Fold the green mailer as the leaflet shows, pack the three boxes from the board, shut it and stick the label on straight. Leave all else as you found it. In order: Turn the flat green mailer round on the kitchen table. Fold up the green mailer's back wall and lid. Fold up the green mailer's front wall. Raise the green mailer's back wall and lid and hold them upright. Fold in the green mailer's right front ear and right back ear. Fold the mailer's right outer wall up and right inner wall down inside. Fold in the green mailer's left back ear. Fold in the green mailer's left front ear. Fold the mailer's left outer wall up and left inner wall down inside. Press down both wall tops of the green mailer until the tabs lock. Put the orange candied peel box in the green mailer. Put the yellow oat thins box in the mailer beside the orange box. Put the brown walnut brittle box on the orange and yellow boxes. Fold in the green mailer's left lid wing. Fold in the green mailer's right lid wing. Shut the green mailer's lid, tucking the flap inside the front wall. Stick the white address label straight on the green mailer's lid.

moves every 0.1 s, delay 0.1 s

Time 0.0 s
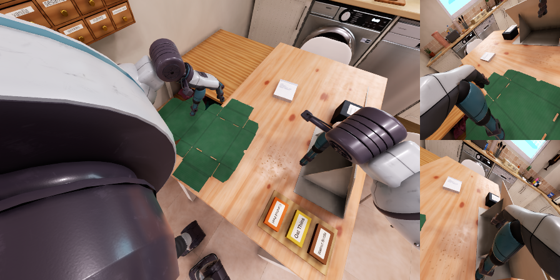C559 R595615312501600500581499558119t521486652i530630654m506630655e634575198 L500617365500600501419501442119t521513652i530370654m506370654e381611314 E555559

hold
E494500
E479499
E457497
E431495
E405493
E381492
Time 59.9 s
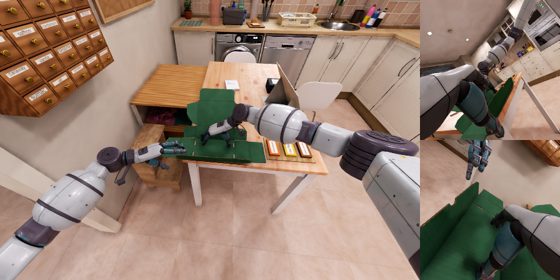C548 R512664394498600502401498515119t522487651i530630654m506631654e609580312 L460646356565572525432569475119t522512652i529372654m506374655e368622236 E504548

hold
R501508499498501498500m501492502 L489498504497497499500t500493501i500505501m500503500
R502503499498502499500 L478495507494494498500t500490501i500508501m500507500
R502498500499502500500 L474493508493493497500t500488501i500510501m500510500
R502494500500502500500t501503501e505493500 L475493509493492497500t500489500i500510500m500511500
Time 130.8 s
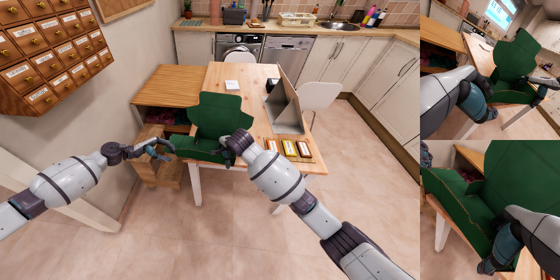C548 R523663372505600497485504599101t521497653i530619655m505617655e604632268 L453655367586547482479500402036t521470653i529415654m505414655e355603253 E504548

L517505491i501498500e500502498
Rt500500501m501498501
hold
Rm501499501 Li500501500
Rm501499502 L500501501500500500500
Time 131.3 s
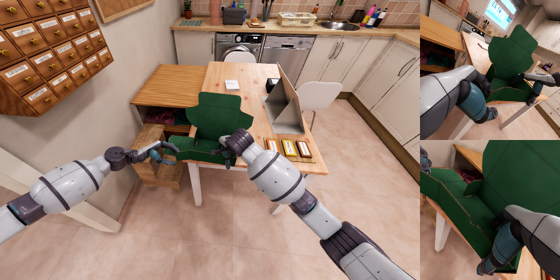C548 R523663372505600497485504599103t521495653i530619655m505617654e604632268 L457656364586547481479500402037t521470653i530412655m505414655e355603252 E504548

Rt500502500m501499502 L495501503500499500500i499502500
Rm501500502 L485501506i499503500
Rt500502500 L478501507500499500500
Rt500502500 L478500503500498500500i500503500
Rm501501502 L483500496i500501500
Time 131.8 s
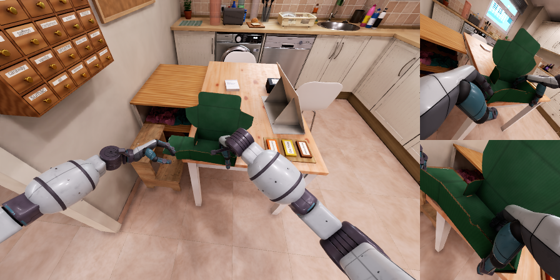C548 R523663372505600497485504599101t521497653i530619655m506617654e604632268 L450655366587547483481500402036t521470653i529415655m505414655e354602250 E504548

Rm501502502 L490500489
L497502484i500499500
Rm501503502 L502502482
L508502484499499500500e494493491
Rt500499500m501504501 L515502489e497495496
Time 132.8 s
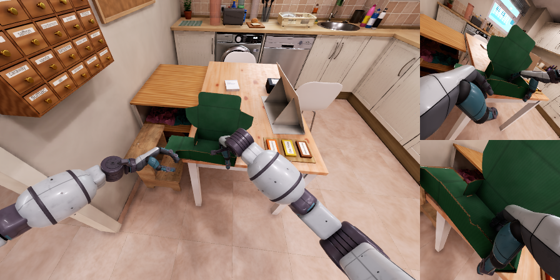C548 R523663372505600497485504599102t521497653i530619655m506618654e604632268 L459656355587547487485501401036t521470653i530414655m505414655e350599245 E504548

hold
hold
Rm501506501 L505502513499498500500
L510502525499497500500
Rt501500500 L512502529500497500500
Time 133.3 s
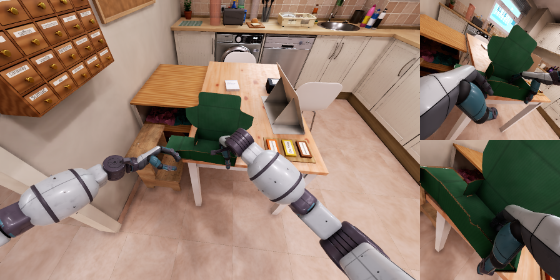C548 R523663372505600497485504599102t521497653i529620655m506619654e604632268 L460656359587547488486500401036t521470653i530414655m505414655e351600247 E504548

Rm501506502 L513501528500497500500
Ri501500500 L516501525e510503523
L520501521e511502524
Rm501507502 L523502516500501500500e512503522
L527502512500503500500i501497501e513505520
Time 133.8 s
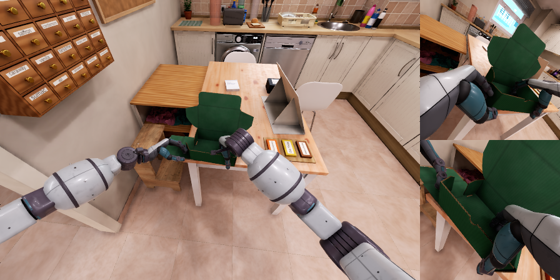C548 R523663372505600497485504599102t522497653i530619655m506618655e604632268 L470656372588546490489500401035t521470653i529417654m505414655e359603260 E504548

Rt499500500 L527502507500504501500i501496501e512506518
R499513499494499500500m501508501 L527503502500504501500i501497500e511506514
L524504500500503500500e510504512
L523503500500503500500e509503511
L521503499
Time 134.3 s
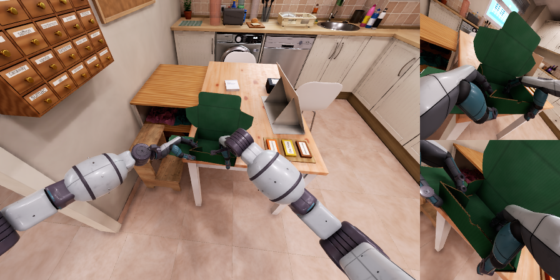C548 R523663372505600497485504599102t521496653i530619655m506619654e604632268 L483657373587547485482500402037t521470653i530412655m505414655e365606268 E504548

Rm502508501 L519502498
L512502499i499501500
hold
Rt500501500m501509501
Li500502500
hold
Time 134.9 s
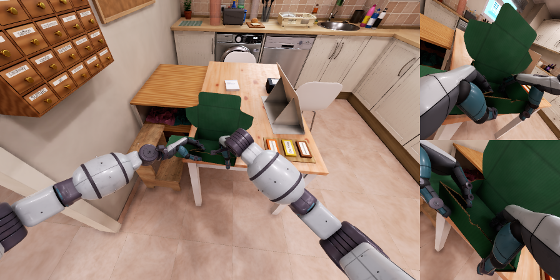C548 R523663372505600497485504599102t521497653i530619655m506619654e604632268 L489657372587547484482500402037t521470653i530412655m505414655e366606271 E504548

hold
hold
L499502503
Li500502500
hold
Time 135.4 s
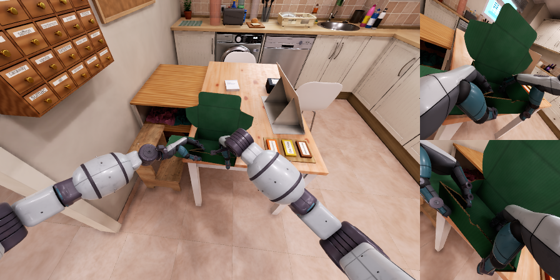C548 R523663372505600497485504599102t521497653i530619655m506619654e604632268 L488657372587547484482500402036t521470653i530414655m505414655e366606271 E504548

Rm501509501
Li500501499
Rt499500501 L500502501t500496500i500501500m500504500
L500502500t500495500i500501500m500505500
Rm501510501 Lt500495500i500499500m500505500
Rt500501500 L500501500t500495500i500500499m500506500
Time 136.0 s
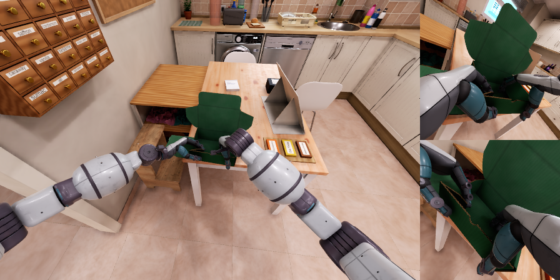C548 R523663372505600497485504599103t521496654i530619655m506619654e604632268 L488657372587547484482500402030t521466653i530414655m505418655e366606271 E504548

L499501500t500496500m500505500
Rt501501500 L499502500t500496500m500501500
Lt500496499i500503500m500501499
L500502500t501489497i500508499m501504498
Lt501486495i500510498m501506497
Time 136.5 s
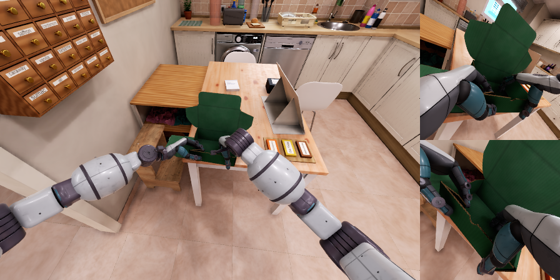C548 R523663372505600497485504599102t521497654i530619655m506619654e604632268 L488657371587547484482500402022t522461653i530416654m505421655e366606270 E504548

L499501501
L499501501t501490497i500506499m500505499
Lm500505499
Rm501508501 L500501500i500504499
Li500505499m500506499
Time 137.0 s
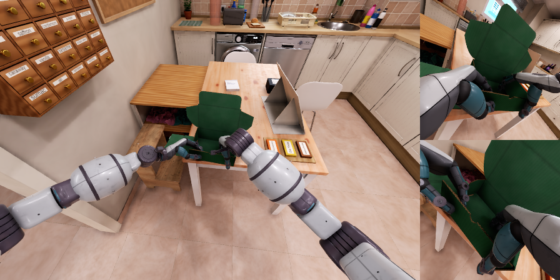C548 R523663372505600497485504599103t521497654i530619655m506621654e604632268 L488657370587547484482500402007t521452651i530424653m506425653e365606269 E504548

Rt500500499m501507501 Lt502495499i500504499
hold
Lm500504499
Rm501506501 Lt501496500i500502500
Lt501497500i500501500m500503499
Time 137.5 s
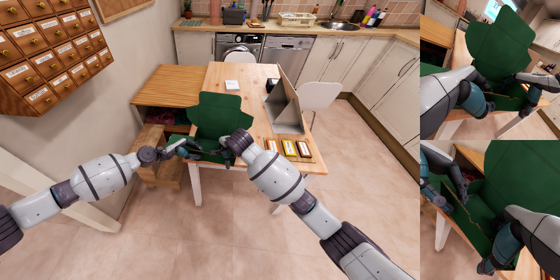C548 R523663372505600497485504599103t522497653i530619655m506621654e604632268 L488657370587547484482500402008t521453651i530425653m506426654e365606269 E504548

L500502501t501499500i499500500m500502499
Ri499500500 L498502503499501500500i500500499m500501500
Rt500500501m501505502 L495502506t500500499m500500499
L492502507500501500500t500500499i501499500m500499500
L491502508500501500500t500500499
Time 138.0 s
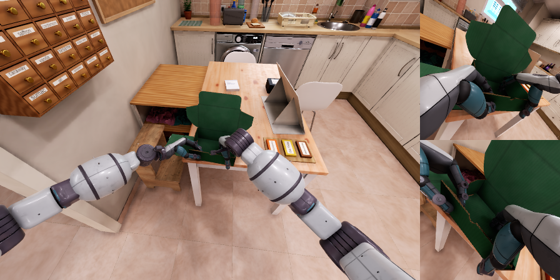C548 R523663372505600497485504599104t521496653i529619655m506621654e604632268 L486657371587547483481500402011t522456652i530424652m506425654e365607269 E504548

L490502507i500498500m500498500
L487502508t500501499i500496500m500496500
Rt499501500m501504502 L478502509t499508500i500490501m500491500
L471502510500499500500t499514500i499484501m500488500e494498492
L464502511500498500500t500515501i499486501e492496490
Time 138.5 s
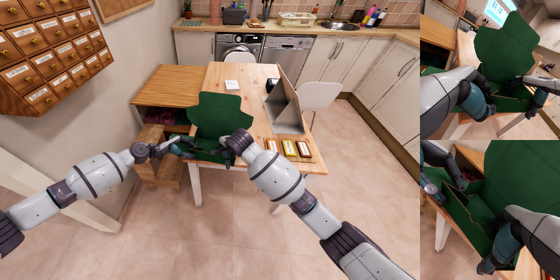C548 R523663372505600497485504599103t521497654i529619655m506620655e604632268 L476657375587547483481500402030t521465652i530413654m506417654e364607266 E504548

Rm501504501 L460501512501497500500t500508501i500494501e492498488
R500513499 L455500514504497500500i500501501e492500485
Rt500501500 L451500516506496501500i500504500
L450500518508495501500t500499500
L450502518509495501500i500503500
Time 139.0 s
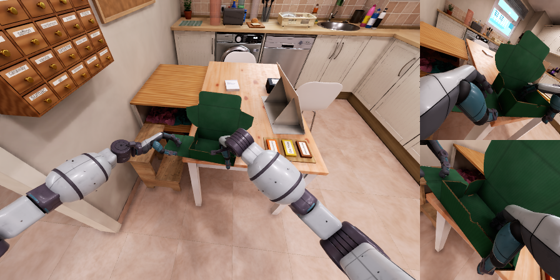C548 R523663372505600497485504599102t521497654i529619655m506620654e604632268 L454656382587549492486507401043t521473653i530409655m506412654e361607260 E504548

Rm501503501 L450506519511496501500e508515488
Rt500500499 L453511520513497500500e515520493
Rt501499499 L462520518513499500500
L473528515513500501500
Ri501500500m501502502 L487534511513502501500
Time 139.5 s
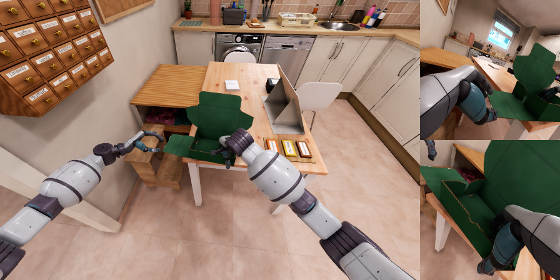C548 R523663372505600497485504599103t522497653i529619655m506620654e604632268 L428663392586550508491532406041t521473653i530411655m506412654e370619256 E504548

L500539507513504501500
L512536505512505501500
Rt500500501m500502502 L517528504510505501500
L512516503506503501500
Rt499500501
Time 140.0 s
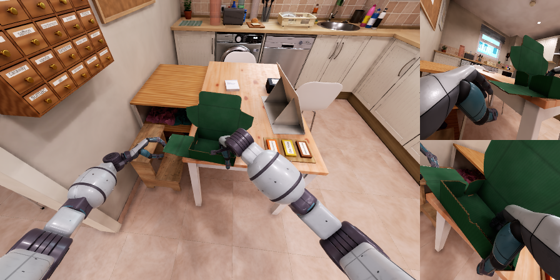C548 R523663372505600497485504599104t522496653i530619655m506620654e604632268 L431678394586549512483550415041t521473653i530411655m506412654e388630263 E504548

Rm500502502 L501502501
Rt499502500
Rt500502500
hold
L508502501503502501500e501500503
L520501499508505501500
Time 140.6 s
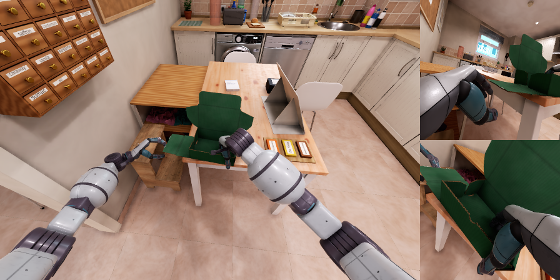C548 R523663372505600497484504599102t521497653i530619655m506620655e604632268 L432678394586550512483550415041t521473653i530411655m506412654e388630263 E504548

Rm501501501 L527498499512508501500
L525495500513509502500
L519489501513509502500
L514485501513510501500
Rm500501502 L512481502513510501500
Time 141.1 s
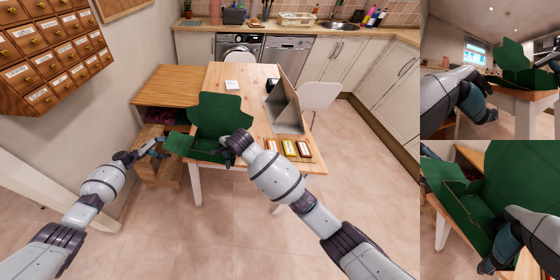C548 R523663372505600497484504599102t521497653i530619655m506620654e604632268 L444675393586550511469567432041t521473653i529412655m506412654e395631269 E504548

Ri499500500 L511480502513510502500i501501500
L512479502513511502500e502491517
Rt501501500 L513478502513511502500e502490518
L514478502513511502500e503491517
Rm501500502 L516478502513511502500e505492518
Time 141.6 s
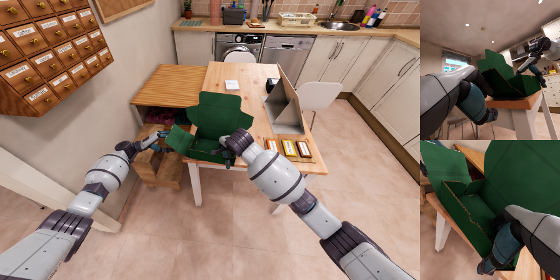C548 R523663372505600497484504599102t521497653i529619655m506620654e604632268 L450663393586551507456580459040t521473653i530413655m506412654e396627278 E504548

L519479504513511501500i500499499e509491521
L521481507512511501500i500498499
Rt500499500 L522484508511512501500i500497500
L524486507510512502500
L524487504508510502500
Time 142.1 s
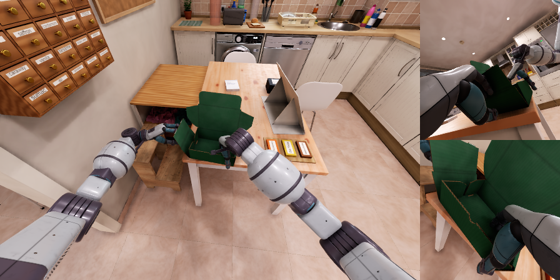C548 R523663372505600497485504599102t522497653i529619655m506620654e604632268 L461652395585552501448585488040t521473653i530413654m506412654e403622291 E504548

L524489500506509503500i499498501
L523492497504508503500
L522494497502506503500i499498501
L522497496501505504500e502498505
Rt500501501 L523499496501505504500i501495501
